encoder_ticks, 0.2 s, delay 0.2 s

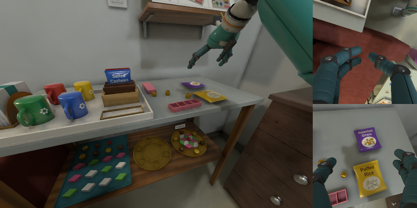R joints 43 44 4 125 24 -104 119, 550 -357 142, 66 -20 -73, -16 -98 13, 112, tips 0 -65 145, 12 64 147, -12 64 147. L joints 65 101 -28 111 104 -97 48, 419 401 206, 1 0 -100, -97 -24 -1, 13, tips 0 16 146, 12 -14 147, -12 -14 147. Torso joints 415. Base. Head -18 28. Camera 187 -28 193, 84 -27 -47, -31 -95 0
2539,2553,2097,3466,2323,860,3397,112,0,-65,145,12,64,147,-12,64,147,2782,3195,1731,3316,3235,946,2599,13,0,16,146,12,-14,147,-12,-14,147,415,0,0,2048,1842,2367

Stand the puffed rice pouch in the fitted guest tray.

2631,2665,2019,3252,2593,808,3354,112,0,-65,145,12,63,147,-12,64,147,2782,3194,1731,3316,3235,946,2599,13,0,16,146,12,-14,147,-12,-14,147,415,0,0,2048,1842,2367
